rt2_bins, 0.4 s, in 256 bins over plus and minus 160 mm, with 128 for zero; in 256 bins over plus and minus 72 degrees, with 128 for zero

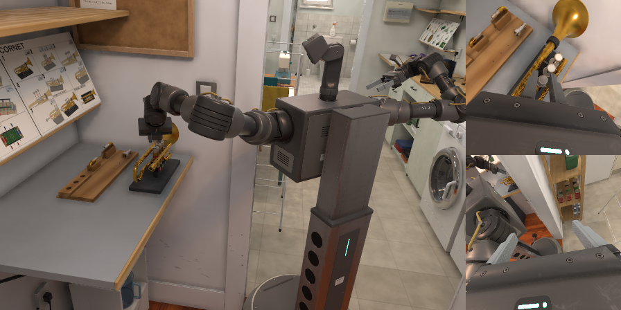R 197 -428 301, 32 81 -49, 87 -46 -18, 110. L 300 578 174, 63 -16 -76, -25 -97 0, 23. Base. Camera -888 944 699, 78 -46 -43, -49 -87 5

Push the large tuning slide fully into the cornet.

0 128 128 128 128 128 128 0 141 133 143 115 138 146 147 128 128 128
